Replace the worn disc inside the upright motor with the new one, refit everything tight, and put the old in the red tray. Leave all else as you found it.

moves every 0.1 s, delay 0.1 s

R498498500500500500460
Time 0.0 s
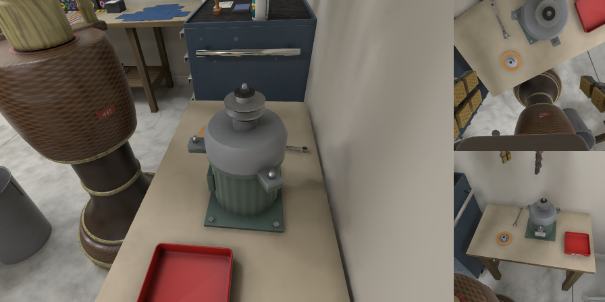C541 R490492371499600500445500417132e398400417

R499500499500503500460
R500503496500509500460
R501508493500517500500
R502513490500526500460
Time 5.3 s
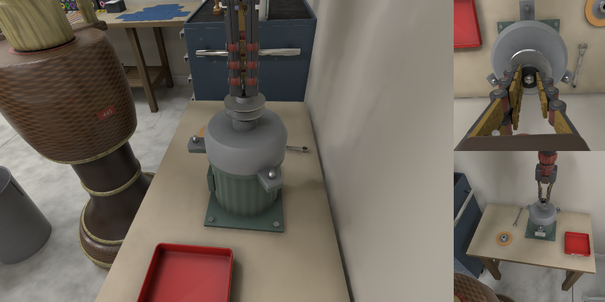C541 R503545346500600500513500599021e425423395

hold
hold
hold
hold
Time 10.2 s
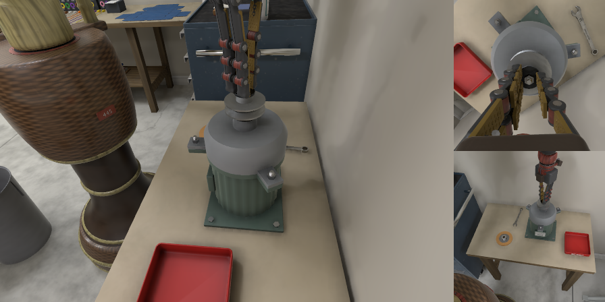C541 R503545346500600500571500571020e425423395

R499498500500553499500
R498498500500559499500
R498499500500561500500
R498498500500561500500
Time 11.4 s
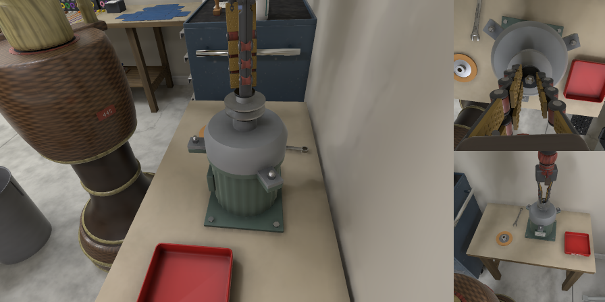C541 R503545346500600500496500400020e426423395

R498498500500561499500
R498498500500560500500
R498499500501560500500
R499499500501561499500
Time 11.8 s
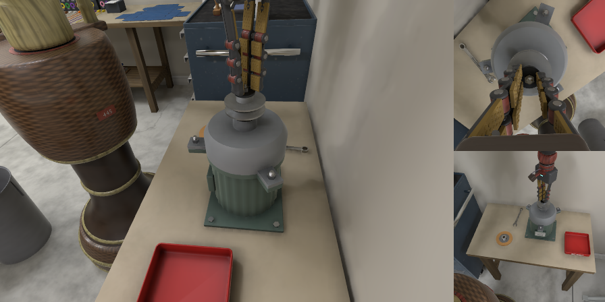C541 R503545346500600499421499439020e425423395

R498499500500561499500
R498498500500560500500
R499498500500560500500
R499499499500560499500
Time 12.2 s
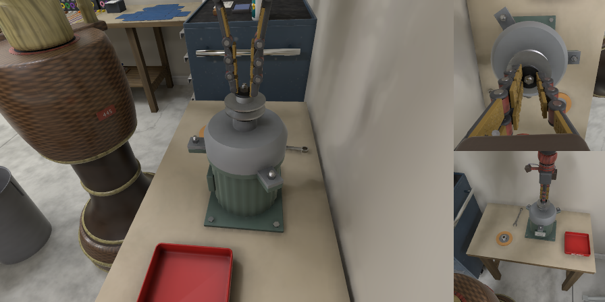C541 R503545346500600500402500522020e425423395

R498499500500561499500
R498498500500561499500
R499498500500547500490
R499498500500524500500
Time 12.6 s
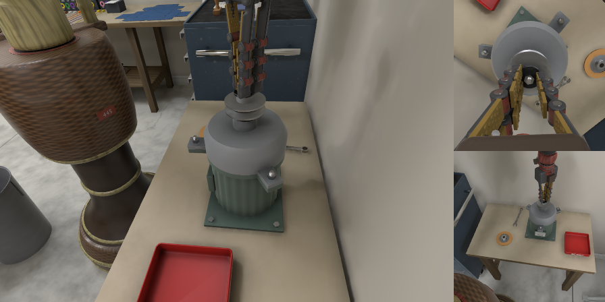C541 R503545346500600500454500589020e425423395

hold
hold
hold
hold
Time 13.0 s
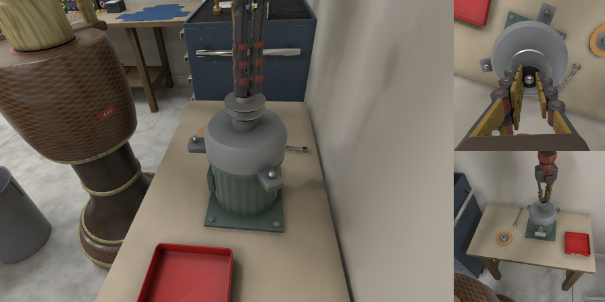C541 R503545346500600500474500597016e426423395

R498498500500500500496
hold
R498498500500500500496
hold
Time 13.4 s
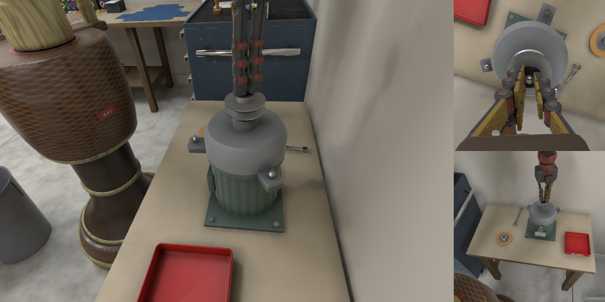C541 R503545346499600499474500597012e425423395

R499498499500487500500
R499498499500464500500
R499498499500446500500
R499498499500440500500
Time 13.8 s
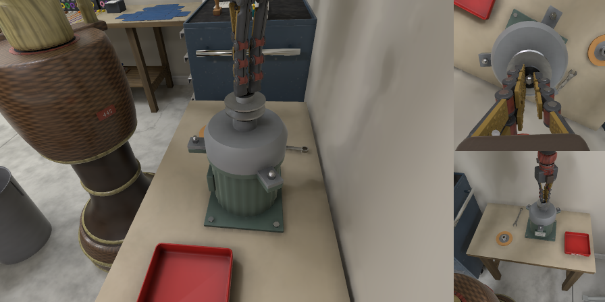C541 R503545346499600500453500588011e426423395

R499498500500440500500
R499498500500440500500
R499498500500439500500
R499498500500439500500
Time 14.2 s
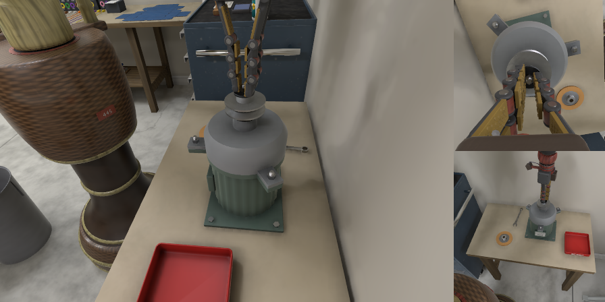C541 R503545346500600500402500521011e425423395

R499498500500440500500
R499498500500440500500
R499498500500439500500
R499498500499439500500
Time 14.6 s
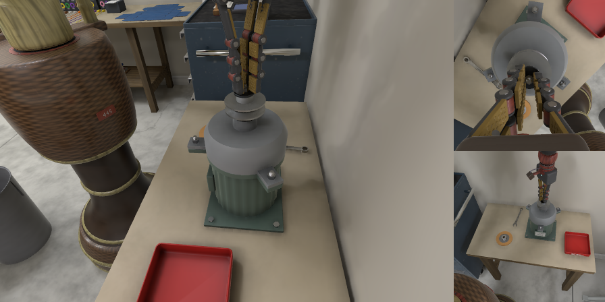C541 R503545346500600500421500439011e425423395

R499498500499440500500
R499498500499440501500
R499498500500439501500
R499498501500439500500
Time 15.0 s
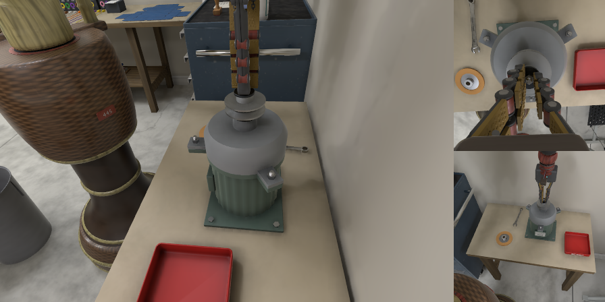C541 R503545346500600500496500400011e425423395

R499498501500440500500
R498498501500440500500
R498498500500440500500
R498498500500439500500
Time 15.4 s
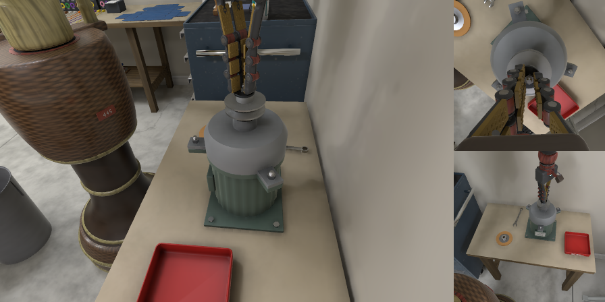C541 R503545346500600500581500441011e425423395

R498498500499439500500
R498498500499440500500
R498498500500440500500
R498498500500439501500
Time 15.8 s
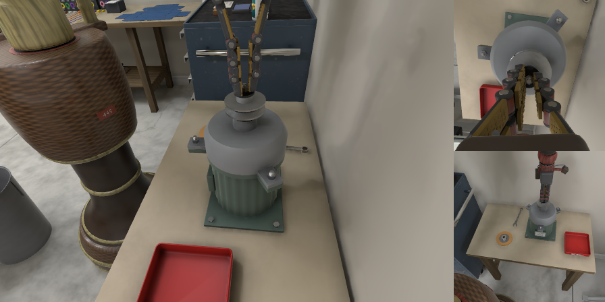C541 R503545346500600500599500514011e425423395

R498498500500452501500
R498498500500476500500
hold
hold
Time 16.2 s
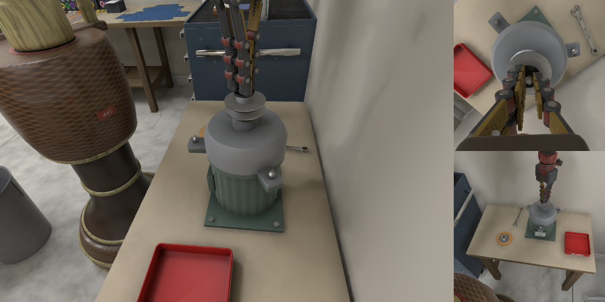C541 R503545346500600500571500571011e425423395

R498498500500500500509
hold
hold
hold
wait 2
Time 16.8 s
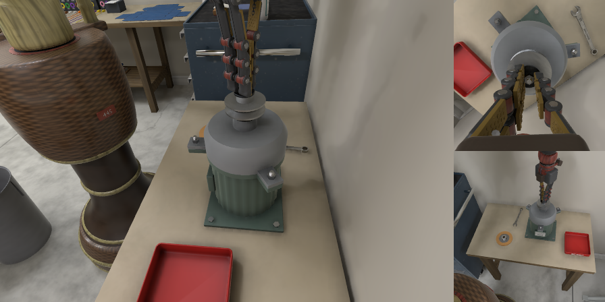C541 R503545346500600500570500571016e425423395

R499498499500504500500
R499499499500524500500
R499499499500546500500
R499498500500558500500
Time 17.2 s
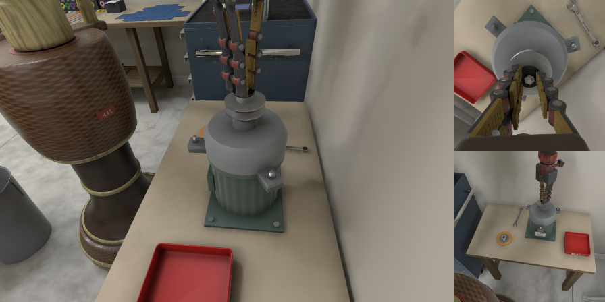C541 R503545346500600500585500553020e425423395

R499498500500561499500
R498498500500561499500
R498498500500560500500
R499498500500560500500
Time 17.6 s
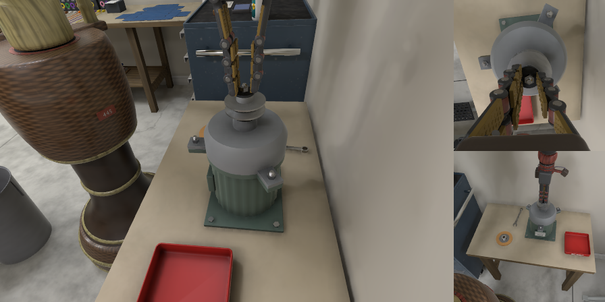C541 R503545346500600500595500470020e425423395

R499499500500560500500
R498499500500561499500
R498498500500561499500
R498498500501560499500
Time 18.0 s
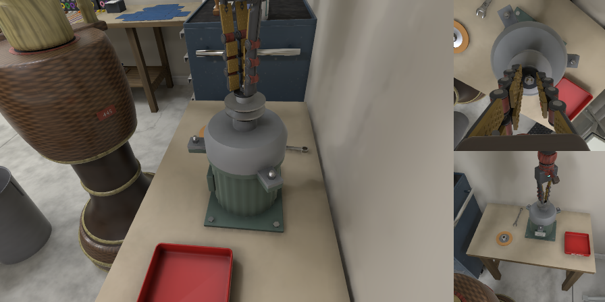C541 R503545346500600499538499408020e425423395

R499498500501560500500
R499498499501561500500
R499498499500561500500
R498498500500560500500
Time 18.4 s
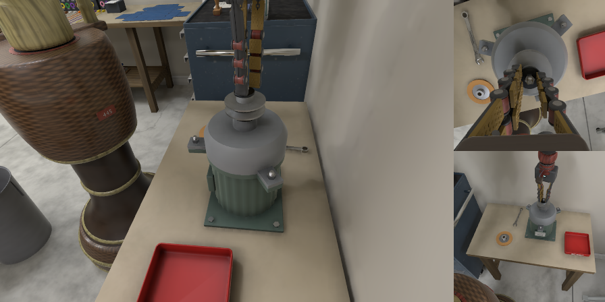C541 R503545346500600500454500411020e426423395

R498498500500560499500
R498499500500560499500
R498499500500561499500
R499498500501561500500
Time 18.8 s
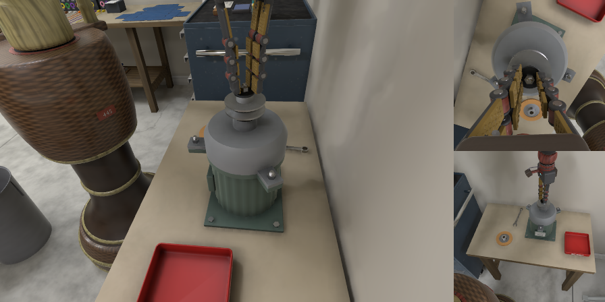C541 R503545346500600500402500478020e425423395

R499498500501560500500
R498498499500560500500
R498499500500560499500
R498498500500561499500
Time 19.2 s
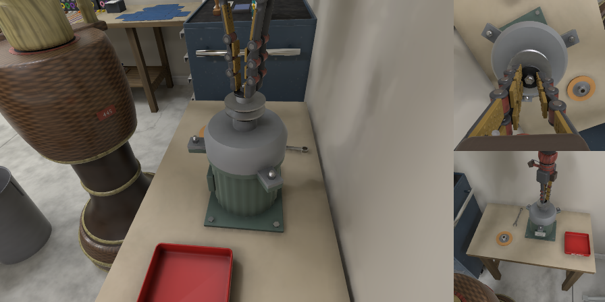C541 R503545346499600500421500561020e426423395

R498498500500557500489
R499498500500536500500
R499499500500514500500
hold
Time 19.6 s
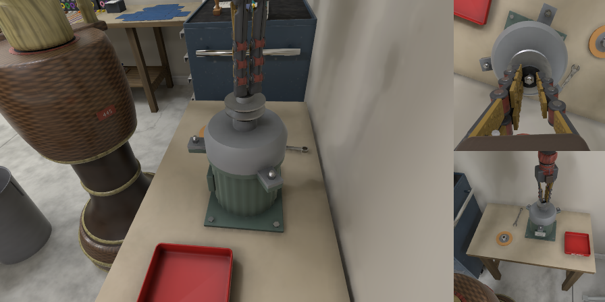C541 R503545346500600500473500596017e426423395

hold
hold
hold
R499498500500500499497
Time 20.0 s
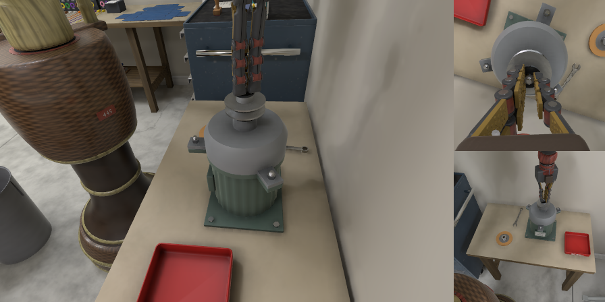C541 R503545346499600500474500597012e426423395

R499498500500496499500
R499498500500476500500
R499498499500453500500
R499498500500442500500
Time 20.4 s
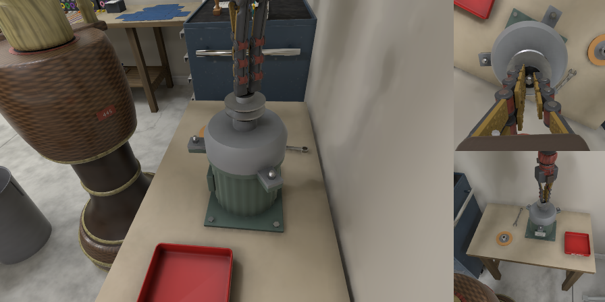C541 R503545346500600500453500588011e425423395

R499498500500440500500
R499498500499439500500
R499498500499439500500
R499498500500440500500
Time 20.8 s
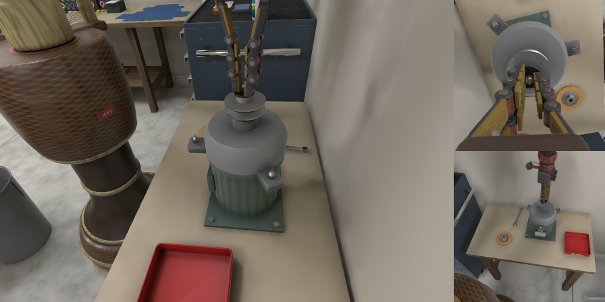C541 R503545346500600500402500521011e425423395

R499498500500440500500
R499497500500439500500
R499497500500439500500
R499497500500440500500
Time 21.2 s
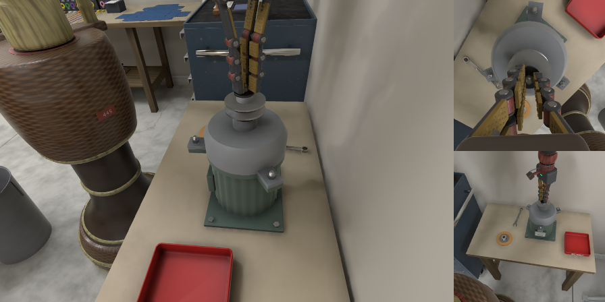C541 R503545346500600500421500438011e425423395

R499497500500440500500
R499497500500440500500
R499497501499439500500
R499497501499439500500
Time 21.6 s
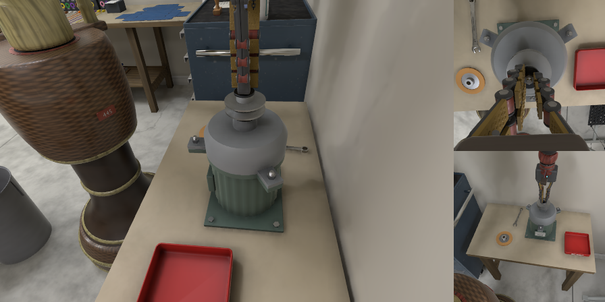C541 R503545346500600500496500400011e425423395

R499497501500440500500
R499497500500440501500
R498497500500439500500
R498497500500439500500
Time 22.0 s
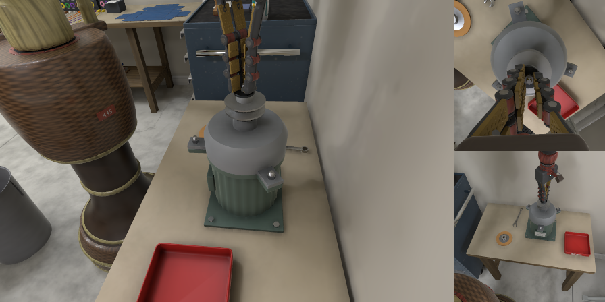C541 R503545346500600500581500442011e425423395

R498497500500440500500
R498497500499440500500
R498497500499440500500
R498497500500439500500
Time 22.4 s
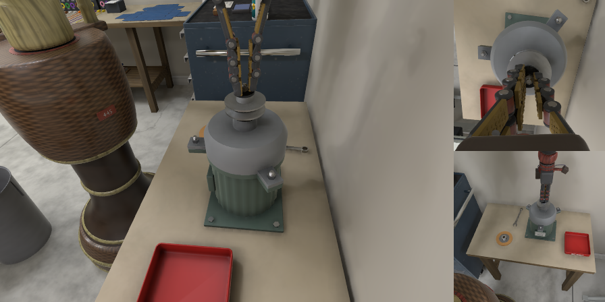C541 R503545346500600500599500514011e425422395

R498497500500443500500
R498498500500464500500
R498498500500486500500
hold
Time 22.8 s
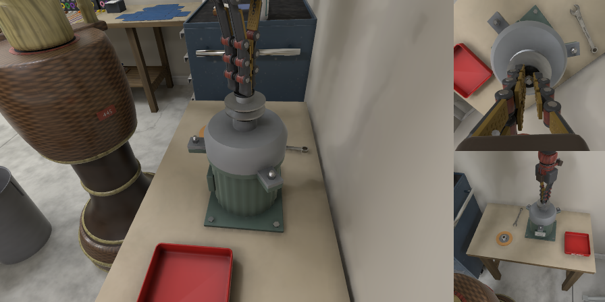C541 R503545346500600500571500571011e425422395

hold
R498498500500500500509
hold
hold
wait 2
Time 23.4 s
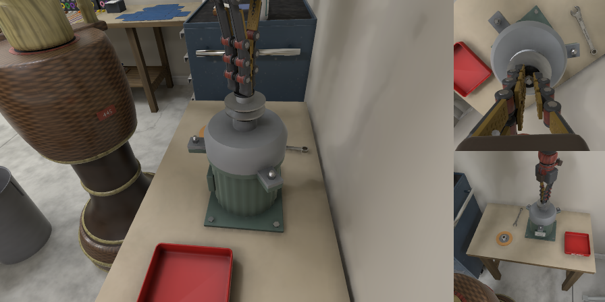C541 R503545346500600500570500571013e425422395

R499498500
R499498499500504500500
R499498499500524500500
R499498500500547500500
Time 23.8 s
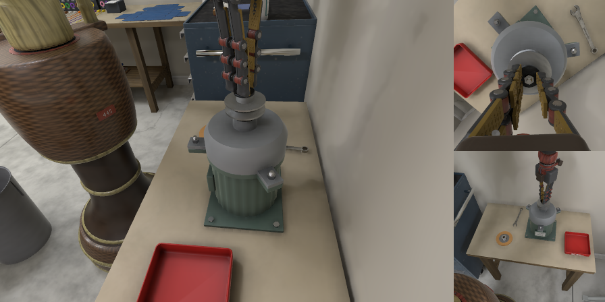C541 R503544346500600500574500567020e425422395

R499498500500558500500
R498499500500560500500
R498499500500560500500
R498499500500561499500
